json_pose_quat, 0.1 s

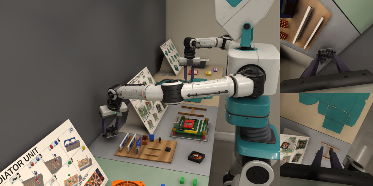R 370 -310 168, 0 0 -100, -97 -23 0, 26. L 694 205 58, 29 -23 -93, 68 73 3, 59. Base. Camera 145 1303 722, 30 -88 -36, -95 -31 -3
{"right": {"position": [0.370, -0.310, 0.168], "rotation": [0.000, 0.784, -0.621, -0.001], "gripper": 0.026}, "left": {"position": [0.694, 0.205, 0.058], "rotation": [0.182, 0.362, 0.912, -0.055], "gripper": 0.059}, "base": [0.000, 0.000, 0.000]}

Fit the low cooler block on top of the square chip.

{"left": {"position": [0.664, 0.205, 0.088], "rotation": [0.147, 0.457, 0.876, -0.035], "gripper": 0.049}}
